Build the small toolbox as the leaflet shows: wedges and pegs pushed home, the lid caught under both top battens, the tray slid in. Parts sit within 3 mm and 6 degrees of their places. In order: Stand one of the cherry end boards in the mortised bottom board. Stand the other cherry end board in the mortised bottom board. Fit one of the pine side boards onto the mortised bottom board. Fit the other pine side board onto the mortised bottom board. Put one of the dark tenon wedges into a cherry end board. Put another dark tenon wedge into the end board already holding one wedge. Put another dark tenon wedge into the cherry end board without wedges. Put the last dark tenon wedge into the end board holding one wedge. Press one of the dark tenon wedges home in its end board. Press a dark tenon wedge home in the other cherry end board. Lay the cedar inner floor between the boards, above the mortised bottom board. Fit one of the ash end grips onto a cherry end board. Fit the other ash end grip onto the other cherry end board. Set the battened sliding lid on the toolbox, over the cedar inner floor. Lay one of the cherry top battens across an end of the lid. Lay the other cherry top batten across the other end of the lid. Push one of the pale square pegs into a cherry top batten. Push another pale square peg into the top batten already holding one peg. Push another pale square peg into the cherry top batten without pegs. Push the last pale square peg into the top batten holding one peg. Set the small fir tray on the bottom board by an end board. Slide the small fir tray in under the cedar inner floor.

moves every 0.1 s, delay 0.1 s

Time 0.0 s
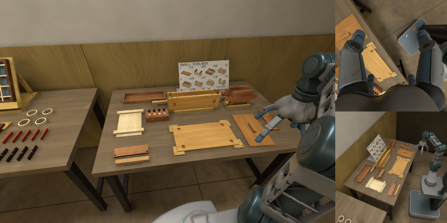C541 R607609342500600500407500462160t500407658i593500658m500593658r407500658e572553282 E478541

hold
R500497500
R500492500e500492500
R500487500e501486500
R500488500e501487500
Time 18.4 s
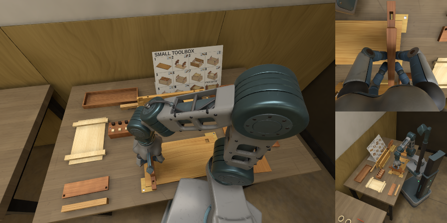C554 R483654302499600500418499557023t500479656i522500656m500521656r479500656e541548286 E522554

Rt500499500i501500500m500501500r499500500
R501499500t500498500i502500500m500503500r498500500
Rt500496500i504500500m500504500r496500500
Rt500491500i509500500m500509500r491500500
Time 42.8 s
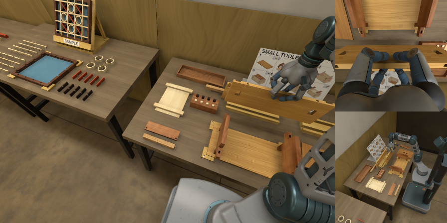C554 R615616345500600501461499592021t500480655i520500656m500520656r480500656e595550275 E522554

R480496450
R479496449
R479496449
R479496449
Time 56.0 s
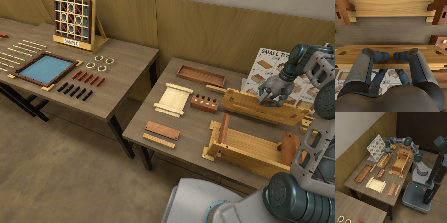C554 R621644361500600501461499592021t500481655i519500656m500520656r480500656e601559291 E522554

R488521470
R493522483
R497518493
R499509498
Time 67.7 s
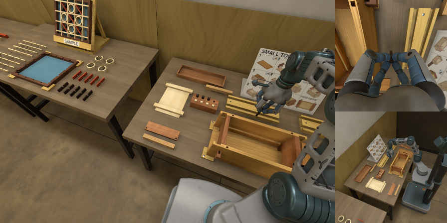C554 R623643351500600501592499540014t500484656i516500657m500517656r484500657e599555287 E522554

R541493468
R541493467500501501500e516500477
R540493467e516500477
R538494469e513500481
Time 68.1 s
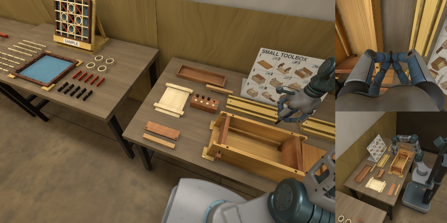C554 R641640337499600501592500539014t500484656i516500657m500517656r484500657e606554278 E522554

R533498473e511500486
R521507483e509502493
R511513491
R503510498
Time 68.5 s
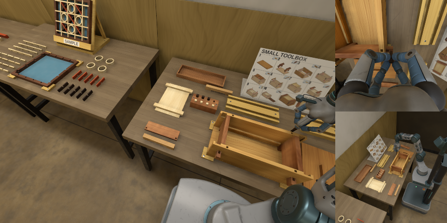C554 R649643330499600501592500539014t500484656i516500657m500517656r484500657e610555274 E522554

hold
hold
hold
R498501496500499498500
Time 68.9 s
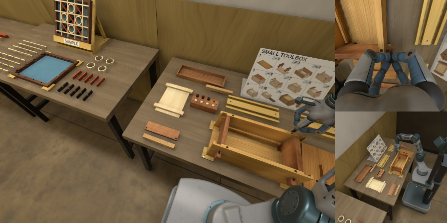C554 R649643331500600501592500539014t500484656i516500657m500517656r484500657e610555274 E522554

R497502493
R497503492500500498500
R497504495
R498505497
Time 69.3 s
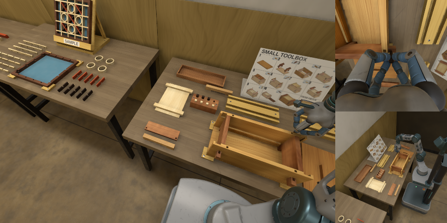C554 R648644328502600501592498540014t500484656i516500657m500517656r484500657e608554271 E522554

R499504499
R500504500
R500503500
Rr514500492
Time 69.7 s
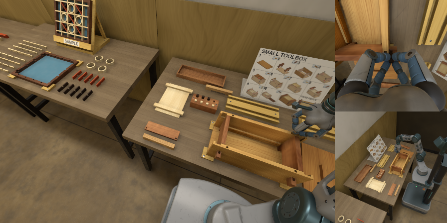C554 R647646327502600501592498540014t500484656i516500657m500517656r484500657e608554272 E522554

hold
hold
Rt500504499i493500497m500494497r507500497
R500499500t500499500i501500500m500501500r500500501
Rt500498500i502500500m500502500r498500500
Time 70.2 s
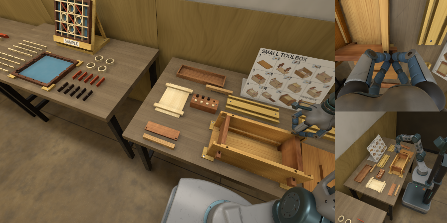C554 R647646327502600501592498540014t500484657i517500657m500518656r484500657e608554272 E522554

Rt500496500i504500500m500504500r496500500
hold
Rm500502500
Rt500498500i502500500r497500500
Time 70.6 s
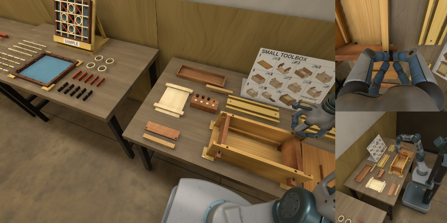C554 R647646327502600501592498540022t500480657i520500657m500521657r480500657e608554272 E522554

Rt500498500i502500500
Rt500498500m500501500
Rm500501501
hold
Rt500499501m500501501
R500498501t500498500i502500500m500502500r498500500
R496489503t500498500
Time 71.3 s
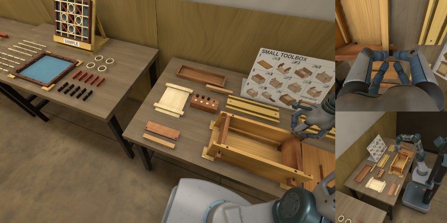C554 R647646328502600501592498540027t500477657i523500657m500523658r477500657e608554272 E522554

R489481508
R476488519
R464501530
R459509535
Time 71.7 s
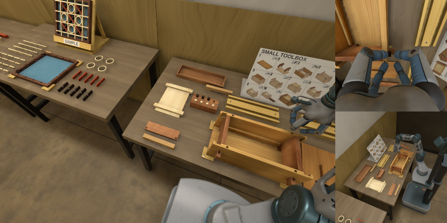C554 R640641333502600501592497540029t500476657i524500657m500524657r476500657e604553275 E522554

R458509534
R458509534500500501500
R458509535
R458510535
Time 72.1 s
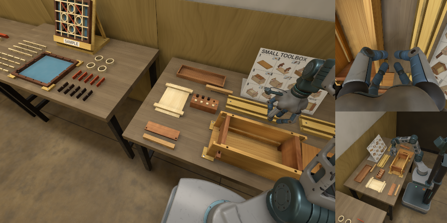C554 R622645348502600500592498540030t500476657i524500657m500524657r476500657e598554286 E522554

R458509534e487508525
R458509534
R459509534501500501500
R458509535
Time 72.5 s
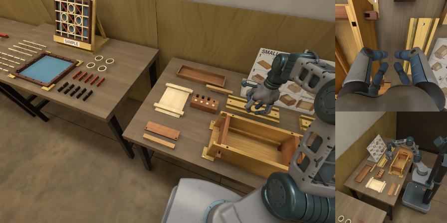C554 R604649363502600500592498540030t500476657i524500657m500524657r476500657e592558298 E522554

R458509534
R459509534
R459509534
R458509534501501501500
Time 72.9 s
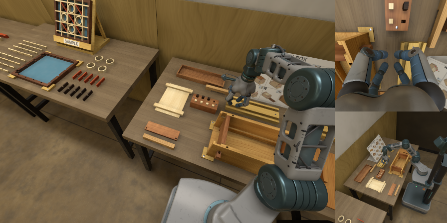C554 R584654380501600500592499539030t500476657i524500657m500524657r476500657e583563312 E522554

R458510533
R461511532
R466512529e480521526
R478515518
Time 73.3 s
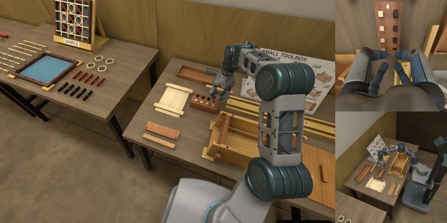C554 R569658392500600501592500539030t500476657i524500657m500524657r476500657e573572324 E522554

R490517508
R498511503
hold
R500499499500500500500
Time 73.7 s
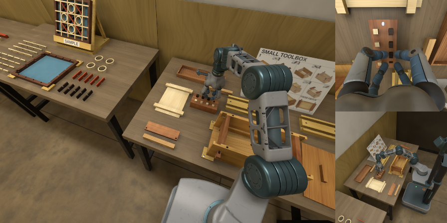C554 R564663396500600501592499539030t500476657i524500657m500524657r476500657e571575327 E522554

R500499499
hold
R501501500
R501506500
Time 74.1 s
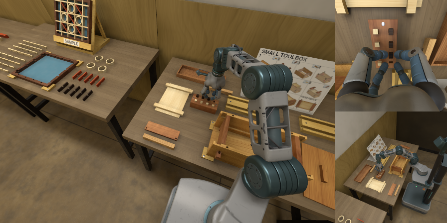C554 R564663396500600501592499539030t500476657i524500657m500524657r476500657e571575327 E522554

R500513500t500504500i496500500m500496500r504500500
R500514500500500501500
R500512500t500504500m500496500r504500500
Rt500504500i496500500m500495500r504500500
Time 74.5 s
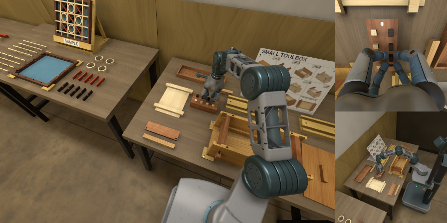C554 R564668396500600501592500539022t500479657i521500657m500521657r479500657e571577328 E522554

R500502500t500504500i496500500r504500500
Rt500504500i496500500m500496500r504500500
Rt500501499i499500499m500498499r502500499
Rt500504497i494500496m500492496r507500496
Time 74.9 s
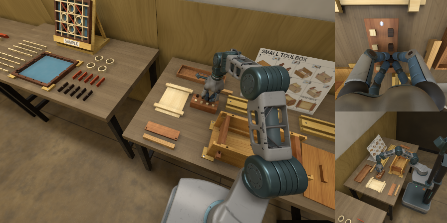C554 R564669396500600501592500539016t500482657i518500657m500518657r482500657e572577329 E522554

Rt500508496i488500494m500487493r512500494
R500498500t500509496i486500493m500486492r513500493
R500487500i487500494m500487493
R500475500i488500494
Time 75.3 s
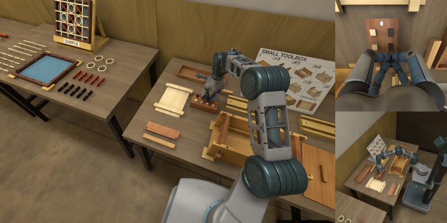C554 R564665396500600501592500539014t500484656i517500656m500516656r484500656e572576328 E522554

R500468500
R501464498
R504458492
R508454484
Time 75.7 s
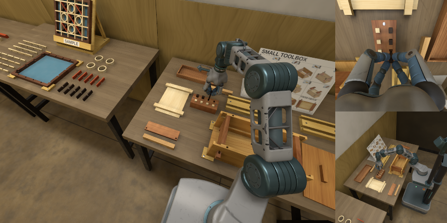C554 R565651394499600501592500539014t500484656i517500656m500516656r484500656e572569323 E522554

R515460473
R520469463
R524478456
R525485452e520481455
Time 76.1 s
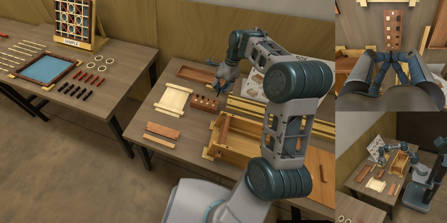C554 R573637380500600502592500539014t500484656i517500656m500516656r484500656e578559308 E522554

R525488451
R526488451
R525488452
R525488452
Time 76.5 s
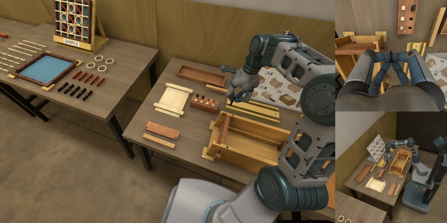C554 R584631359500600502592500538013t500484656i517500656m500516656r484500656e585551287 E522554

R525488451
R526488451
R526488452
R525488452
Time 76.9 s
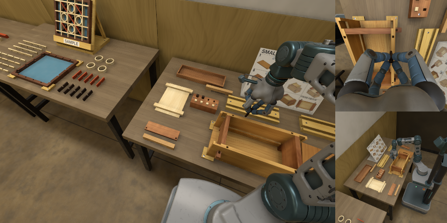C554 R595626338500600502592500539013t500484656i517500656m500516656r484500656e589548267 E522554

R525488452
R525488452
R525488452
R526488452
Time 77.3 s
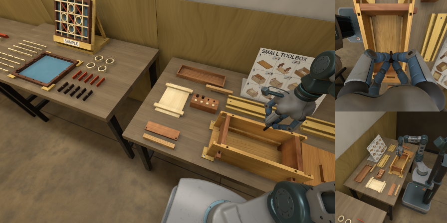C554 R605621318499600502592500539013t500484656i517500656m500516656r484500656e590547247 E522554

R526489452498500500500e497501462
R525490452
R525494453
R524499455
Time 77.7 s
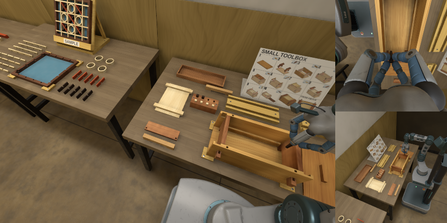C554 R616617297499600501592500539013t500484656i517500656m500516656r484500656e587548231 E522554

R522509458
R520519462
R516528471
R512534479
